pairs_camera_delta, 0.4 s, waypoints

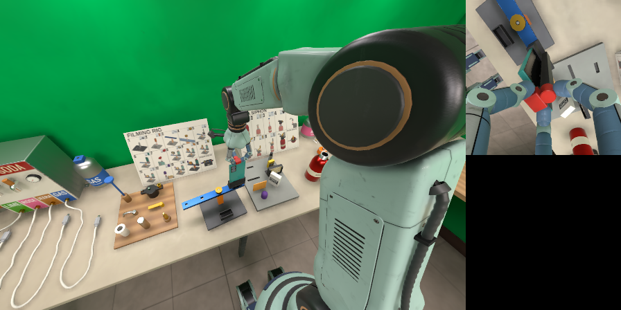R 15 14 621, 1 70 71, 59 -58 56, 25, tips 0 -20 147, 18 11 146, -18 11 146. Base. Head -19 46. Camera 1520, 0 -70 -72

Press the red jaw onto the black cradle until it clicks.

position x=+0 y=-3 z=-3 grip=-15 thumb thumb_x=+0 thumb_y=+9 thumb_z=-3 index index_x=-11 index_y=-6 index_z=-5 middle middle_x=+11 middle_y=-7 middle_z=-5
